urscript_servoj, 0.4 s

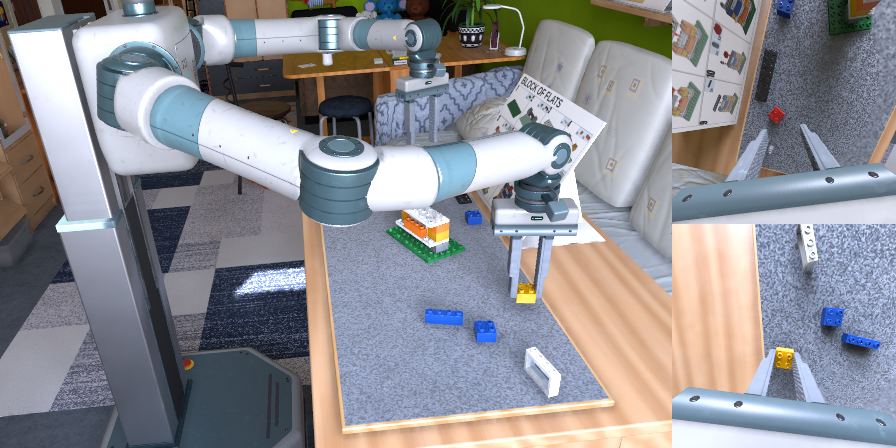R joints 77 45 -81 70 -99 87 -55, 714 -407 50, 0 0 -100, -98 19 0, 30. L joints 83 33 -82 92 -96 94 -7, 655 172 128, 0 0 -100, -91 -40 0, 59. Torso joints 711. Base. Camera 359 -1202 630, 4 88 -47, 100 -8 -6
servoj([1.3429, 0.7781, -1.4106, 1.2173, -1.7240, 1.5110, -0.9541]) # right
rq_move(195) # right
servoj([1.4528, 0.5697, -1.4283, 1.6050, -1.6727, 1.6467, -0.1301]) # left
rq_move(138) # left
set_torso([0.711])
set_base([0.000, 0.000, 0.0000])

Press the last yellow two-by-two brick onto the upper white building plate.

servoj([1.4218, 0.7753, -1.4237, 1.5174, -1.6802, 1.6063, -0.9004]) # right
rq_move(214) # right
servoj([1.4545, 0.5695, -1.4276, 1.6044, -1.6713, 1.6482, -0.1305]) # left
set_torso([0.709])
set_base([0.000, 0.000, 0.0003])
